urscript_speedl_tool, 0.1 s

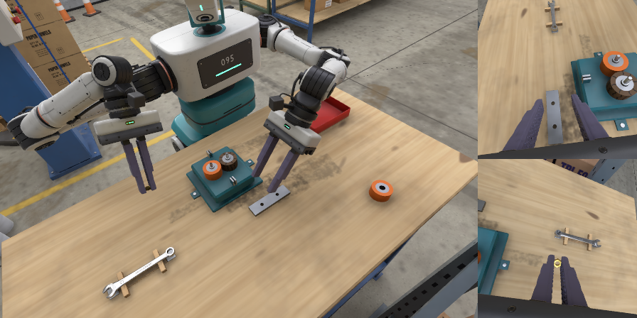R -264 469 362, 9 85 -52, -80 -25 -55, 12. L 12 526 403, -48 81 -34, -58 0 81, 52. Camera 1488, -7 74 67, 99 10 0

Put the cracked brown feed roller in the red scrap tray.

speedl(in_tool([0.000, 0.000, 0.000, 0.00, 0.00, 0.00]), a=5) # right
rq_move(255) # right
speedl(in_tool([0.085, 0.178, -0.073, 0.23, -0.09, -0.23]), a=5) # left
rq_move(111) # left
